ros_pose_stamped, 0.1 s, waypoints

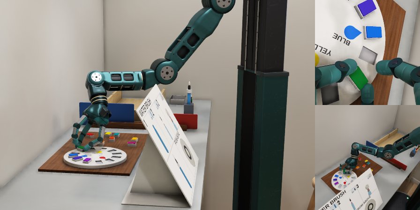R 632 112 49, 56 32 -76, 76 -56 32, 31, tips 0 -25 152, 19 11 151, -22 13 152. Camera 887 1880 567, -28 -94 -21, -96 29 1
pose: {position: {x: 0.6322, y: 0.1121, z: 0.0489}, orientation: {x: 0.813, y: 0.469, z: 0.344, w: 0.001}}
gripper: {position: 0.0314}
thumb: {thumb_x: 0.0000, thumb_y: -0.0248, thumb_z: 0.1522}
index: {index_x: 0.0188, index_y: 0.0108, index_z: 0.1505}
middle: {middle_x: -0.0221, middle_y: 0.0128, middle_z: 0.1524}

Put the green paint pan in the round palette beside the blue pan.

pose: {position: {x: 0.6322, y: 0.1122, z: 0.0471}, orientation: {x: 0.814, y: 0.469, z: 0.343, w: 0.001}}
thumb: {thumb_x: 0.0000, thumb_y: -0.0259, thumb_z: 0.1523}
index: {index_x: 0.0194, index_y: 0.0113, index_z: 0.1510}
middle: {middle_x: -0.0231, middle_y: 0.0128, middle_z: 0.1524}
